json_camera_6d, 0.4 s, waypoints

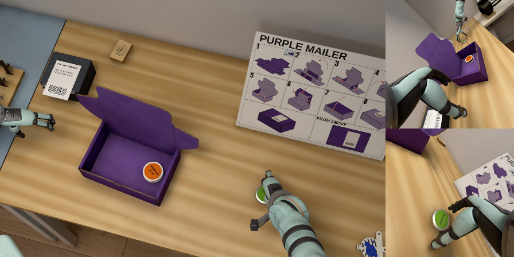R 199 178 1343, 5 39 92, -14 -91 39, 75, tips 12 -5 105, 17 81 107, 3 84 105. L -394 6 1280, 15 36 92, -96 26 5, 65, tips 13 0 104, 17 -78 105, 3 -78 105. Base. Camera 1346, -1 -39 -92
{"right": {"position": [0.199, 0.178, 1.343], "rotation": [-0.989, 0.150, -0.011, -0.142, -0.909, 0.392], "gripper": 0.075, "thumb": [0.012, -0.005, 0.105], "index": [0.017, 0.081, 0.107], "middle": [0.003, 0.084, 0.105]}, "left": {"position": [-0.394, 0.006, 1.280], "rotation": [0.225, 0.893, -0.390, -0.963, 0.265, 0.049], "gripper": 0.065, "thumb": [0.013, 0.000, 0.104], "index": [0.017, -0.078, 0.105], "middle": [0.003, -0.078, 0.105]}, "base": [0.000, 0.000, 0.000]}

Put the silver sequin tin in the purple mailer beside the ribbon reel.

{"right": {"position": [0.195, 0.175, 1.361], "rotation": [-0.989, 0.150, -0.011, -0.142, -0.909, 0.391], "gripper": 0.075, "thumb": [0.012, -0.005, 0.105], "index": [0.018, 0.084, 0.106], "middle": [0.004, 0.084, 0.105]}, "left": {"position": [-0.395, 0.005, 1.280], "rotation": [0.222, 0.893, -0.391, -0.964, 0.261, 0.048], "gripper": 0.065, "thumb": [0.013, -0.001, 0.105], "index": [0.017, -0.078, 0.105], "middle": [0.003, -0.078, 0.105]}, "base": [0.000, 0.000, 0.001]}
